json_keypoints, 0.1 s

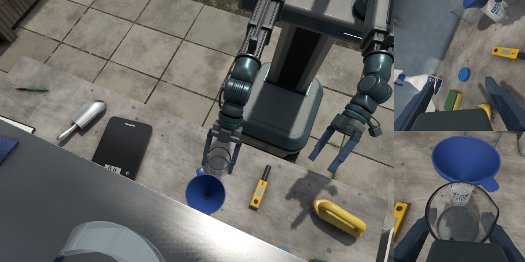R 792 -110 122, 69 6 -72, 9 -100 0, 72. L 686 158 196, 89 -21 -41, -46 -48 -75, 80. Camera 1057 -19 1003, -36 -20 -91, -42 91 -4
{"right": {"points": [709.5, -117.5, 208.6, 788.4, -64.4, 122.2, 796.4, -155.7, 122.1]}, "left": {"points": [580.0, 183.5, 245.3, 663.5, 134.3, 158.7, 709.4, 182.1, 233.1]}}

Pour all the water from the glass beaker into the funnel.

{"right": {"points": [709.3, -117.5, 209.5, 788.4, -69.4, 122.9, 795.5, -150.8, 122.7]}, "left": {"points": [579.5, 183.2, 245.4, 663.1, 133.9, 158.9, 708.9, 181.8, 233.3]}}
